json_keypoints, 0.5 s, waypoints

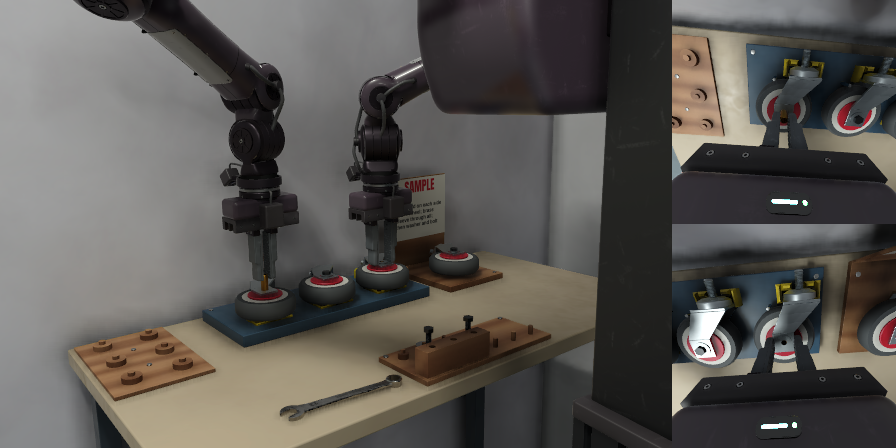R 510 -40 916, 0 0 -100, 17 -99 0, 27. L 468 199 934, 0 0 -100, 16 -99 0, 10. Base. Camera -447 506 1202, 88 -42 -20, -44 -90 -3
{"right": {"points": [509.8, -39.9, 1036.0, 505.9, -16.7, 916.0, 513.9, -63.1, 916.0]}, "left": {"points": [467.8, 198.6, 1053.7, 470.4, 183.6, 933.7, 465.5, 213.6, 933.7]}, "base": [0.0, 0.0, 0.000]}

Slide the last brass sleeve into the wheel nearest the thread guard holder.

{"right": {"points": [509.8, -40.5, 1034.1, 505.9, -16.8, 914.1, 513.9, -63.3, 914.0]}, "left": {"points": [468.2, 197.8, 1037.7, 471.6, 176.2, 917.6, 464.3, 221.0, 917.9]}, "base": [0.0, -0.1, 0.000]}
